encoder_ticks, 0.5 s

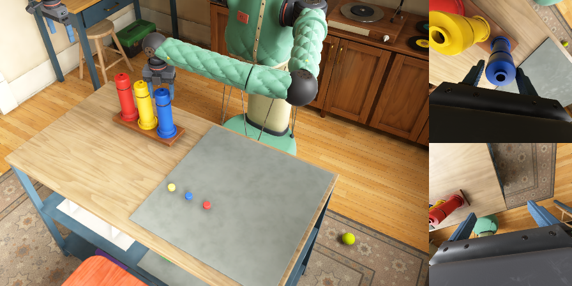R joints 114 61 -102 90 -78 99 -151, 781 -496 328, 0 0 -100, 0 -100 0, 110. L joints 90 27 -81 101 92 -99 -77, 734 -12 212, 0 0 -100, -49 87 0, 66. Torso joints 566. Base. Camera 1510 827 1080, -56 -43 -71, -60 80 -1
3349,2741,883,3074,1157,3177,329,110,3071,2354,1126,3193,3093,926,1177,66,566,0,0,2048

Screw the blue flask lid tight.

3345,2742,888,3074,1155,3179,329,110,3078,2355,1116,3191,3100,933,1905,66,565,0,0,2048
